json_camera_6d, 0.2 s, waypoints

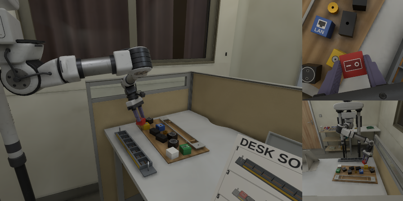R -62 105 983, 34 93 11, -45 27 -85, 41. Base. Camera 480, -1 -96 -29
{"arm": {"position": [-0.062, 0.105, 0.983], "rotation": [0.828, -0.238, -0.507, -0.447, 0.265, -0.854], "gripper": 0.041}, "base": [0.000, 0.000, 0.000]}

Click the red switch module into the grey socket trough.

{"arm": {"position": [-0.113, 0.115, 0.952], "rotation": [0.661, -0.169, -0.731, -0.698, 0.218, -0.682], "gripper": 0.031}, "base": [0.000, 0.000, 0.000]}
